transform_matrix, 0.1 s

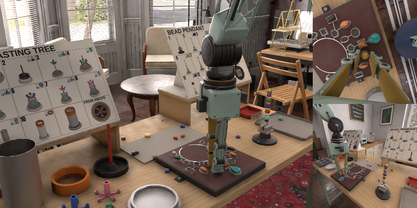R 566 -242 51, 0 0 -100, -86 51 0, 31. Base. Camera 7 457 559, 72 -60 -34, -65 -76 -2
matrix: -0.508 -0.861 -0.002 0.566 -0.861 0.508 0.004 -0.242 -0.003 0.004 -1.000 0.051; gripper: 0.031
base: 0.000 0.000 0.000

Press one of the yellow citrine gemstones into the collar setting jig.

matrix: -0.508 -0.861 0.000 0.566 -0.861 0.508 0.003 -0.242 -0.002 0.002 -1.000 0.051; gripper: 0.035
